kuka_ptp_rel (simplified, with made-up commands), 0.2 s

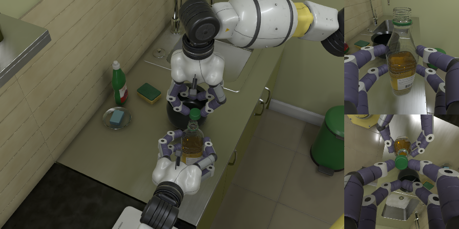R joints 117 4 -86 69 -70 106 -154, 690 33 364, 5 -6 -100, 75 66 0, 30, tips 29 -28 234, 29 28 234, -29 11 228, -29 -10 228. L joints 62 56 -64 129 -119 30 -71, 669 66 187, 48 -82 -29, -86 -51 0, 72, tips 29 47 234, 29 -51 234, -29 -48 234, -29 50 234. Torso joints 567. Camera 111 617 1302, 49 -41 -77, -66 -75 -2

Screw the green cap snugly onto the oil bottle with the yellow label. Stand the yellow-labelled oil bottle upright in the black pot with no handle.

R: PTP_REL {A1 -0.82, A2 0.15, A3 -0.56, A4 1.29, A5 -0.17, A6 -1.09, A7 1.05}
R: GRIP(15.1)
L: PTP_REL {A1 -0.23, A2 0.06, A3 0.23, A4 0.35, A5 -0.45, A6 0.03, A7 0.46}
L: GRIP(57.6)
